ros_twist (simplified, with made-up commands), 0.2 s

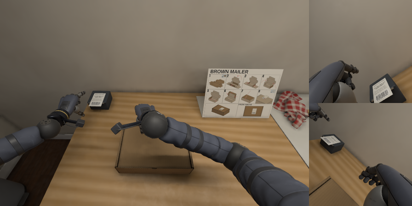R 451 63 989, 15 12 -98, 96 23 17, 74, tips 15 2 124, 21 92 126, 4 91 125, -13 92 122, -28 92 108. L 580 370 961, 62 0 -79, -79 1 -62, 71, tips 15 12 123, 15 -106 124, 6 -44 76, -10 -40 70, -22 -38 64. Base. Head 0 48. Camera 129 1 1469, 67 0 -74, 0 -100 0

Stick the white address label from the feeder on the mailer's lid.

right_twist: {linear: {x: 0.000, y: 0.000, z: 0.000}, angular: {x: 0.00, y: 0.00, z: 0.00}}
right_gripper: {position: 0.074}
right_thumb: {thumb_x: 0.000, thumb_y: 0.000, thumb_z: 0.000}
right_index: {index_x: 0.000, index_y: 0.000, index_z: 0.000}
right_middle: {middle_x: 0.000, middle_y: 0.000, middle_z: 0.000}
right_ring: {ring_x: 0.000, ring_y: 0.000, ring_z: 0.000}
right_little: {little_x: 0.000, little_y: 0.000, little_z: 0.000}
left_twist: {linear: {x: 0.003, y: 0.001, z: -0.010}, angular: {x: 0.00, y: -0.04, z: 0.00}}
left_gripper: {position: 0.069}
left_thumb: {thumb_x: 0.005, thumb_y: -0.022, thumb_z: 0.003}
left_index: {index_x: -0.001, index_y: 0.015, index_z: 0.004}
left_middle: {middle_x: -0.001, middle_y: -0.001, middle_z: -0.005}
left_ring: {ring_x: 0.002, ring_y: -0.001, ring_z: -0.018}
left_little: {little_x: -0.002, little_y: -0.003, little_z: -0.008}
cmd_vel: {linear: {x: 0.000, y: 0.000}, angular: {z: 0.00}}
head: {pan: 0.00, tilt: 0.00}
